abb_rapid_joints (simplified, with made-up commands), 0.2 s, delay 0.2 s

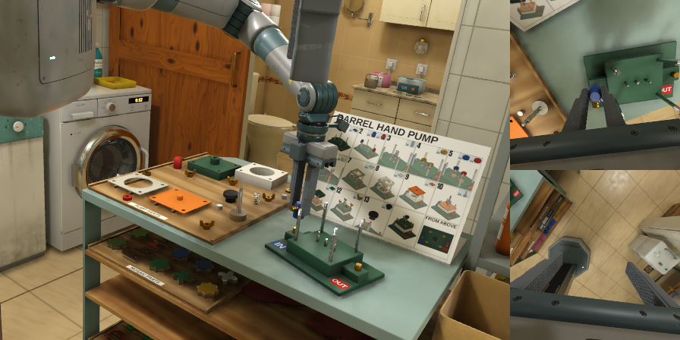R joints 125 58 -98 126 -63 97 -112, 436 -290 496, 0 0 -100, 0 -100 0, 128. L joints 77 59 -106 110 -106 67 96, 514 361 96, 0 0 -100, 66 -75 0, 26. Torso joints 905. Camera 411 -687 530, -1 95 -32, 99 5 11
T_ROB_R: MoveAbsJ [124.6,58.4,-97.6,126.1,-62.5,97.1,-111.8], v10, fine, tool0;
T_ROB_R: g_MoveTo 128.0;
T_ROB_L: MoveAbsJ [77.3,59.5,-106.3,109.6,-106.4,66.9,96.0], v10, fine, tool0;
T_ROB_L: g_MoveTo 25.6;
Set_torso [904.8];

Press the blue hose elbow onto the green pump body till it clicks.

T_ROB_L: MoveAbsJ [74.9,58.5,-106.4,107.8,-108.0,64.7,96.8], v50, fine, tool0;
T_ROB_L: g_MoveTo 0.9;
